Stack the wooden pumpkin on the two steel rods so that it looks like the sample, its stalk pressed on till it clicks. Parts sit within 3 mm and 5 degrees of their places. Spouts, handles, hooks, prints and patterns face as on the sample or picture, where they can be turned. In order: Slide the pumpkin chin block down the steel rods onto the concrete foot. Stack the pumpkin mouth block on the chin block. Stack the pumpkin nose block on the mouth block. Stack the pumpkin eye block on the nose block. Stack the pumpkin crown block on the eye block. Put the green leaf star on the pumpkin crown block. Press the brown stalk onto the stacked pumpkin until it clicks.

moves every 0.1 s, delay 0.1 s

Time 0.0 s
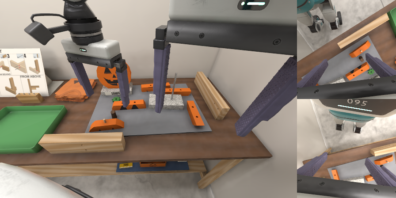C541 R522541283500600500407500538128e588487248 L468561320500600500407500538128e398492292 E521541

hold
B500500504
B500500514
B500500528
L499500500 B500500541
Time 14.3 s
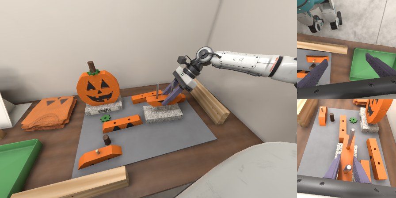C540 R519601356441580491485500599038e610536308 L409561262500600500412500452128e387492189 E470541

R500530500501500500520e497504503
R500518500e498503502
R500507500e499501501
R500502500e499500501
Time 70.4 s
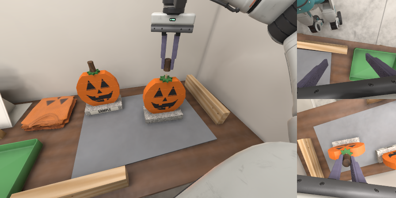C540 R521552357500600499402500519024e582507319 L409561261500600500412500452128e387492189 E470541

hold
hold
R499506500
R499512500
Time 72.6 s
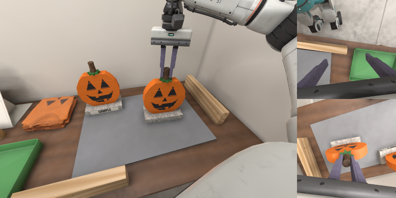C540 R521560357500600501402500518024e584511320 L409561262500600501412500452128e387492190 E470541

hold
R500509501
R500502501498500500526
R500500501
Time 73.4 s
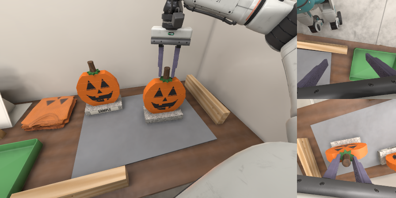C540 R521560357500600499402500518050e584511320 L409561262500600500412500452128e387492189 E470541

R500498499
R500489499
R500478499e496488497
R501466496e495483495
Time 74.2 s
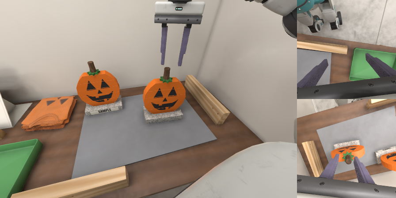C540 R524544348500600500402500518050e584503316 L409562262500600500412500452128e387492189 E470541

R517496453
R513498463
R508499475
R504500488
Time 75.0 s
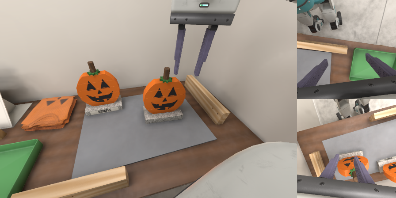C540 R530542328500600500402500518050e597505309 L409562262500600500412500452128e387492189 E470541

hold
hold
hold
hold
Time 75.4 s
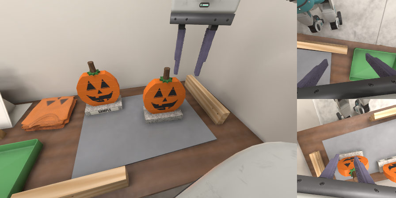C540 R530542328500600500402500518050e597505309 L409562262500600500412500452128e387492189 E470541

hold
hold
hold
hold
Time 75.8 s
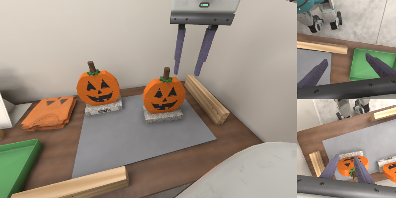C540 R530542328500600500402500518050e597505309 L409562262500600500412500452128e387492189 E470541

done
